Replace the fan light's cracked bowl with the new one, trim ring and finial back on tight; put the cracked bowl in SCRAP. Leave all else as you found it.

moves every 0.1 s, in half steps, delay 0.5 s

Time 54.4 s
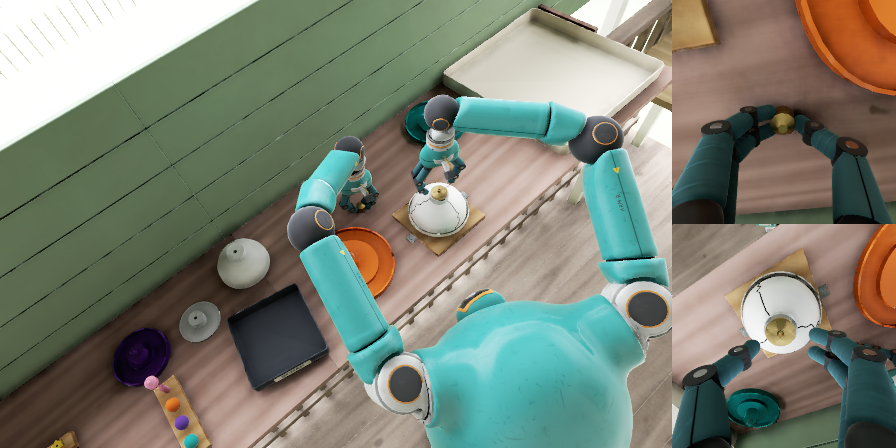C557 R534731422500600500403500476051t500466645i512534647m488534647e605682402 L480764435500600500411500454019t500519645i512483646m488484646e464683366

L500466500
L500476500
hold
L500498500
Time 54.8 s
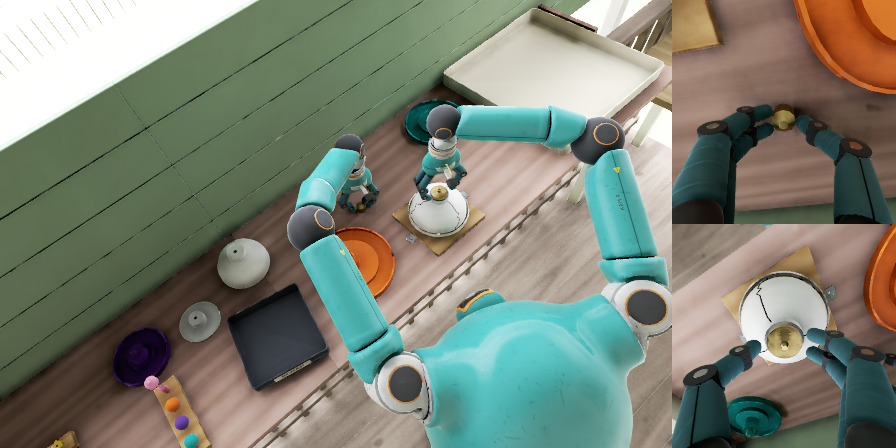C557 R535737422500600500403500476050t500466645i512533646m488533646e607685404 L480762435500600500411500455028t500523646i512478646m488479646e464682366

hold
hold
Rt500505500i500495500m500495500
hold
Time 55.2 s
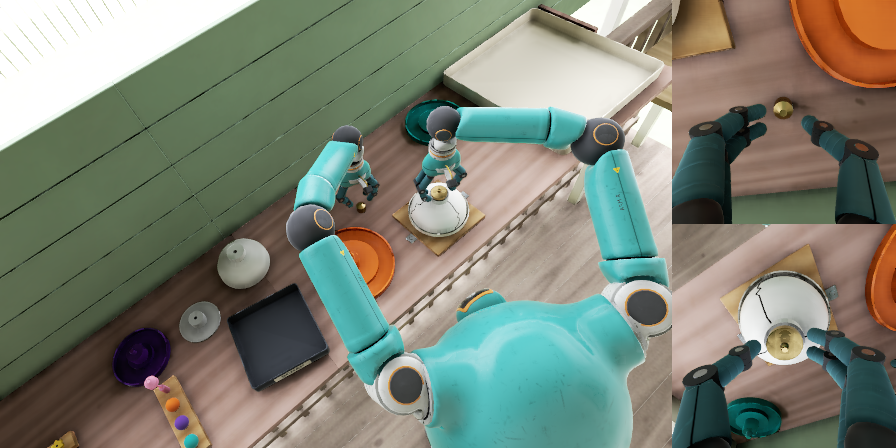C557 R535738422500600500403500476051t500465645i512533646m488533646e607685404 L480755435500600500411500454039t500528645i512473646m488473646e464680364

Ri500495500m500495500
Rt500505500i500495500m500495500
Rt500505500i500495500m500495500
Rt500505500i500495500m500495500
Rt500502500i500495500m500495500
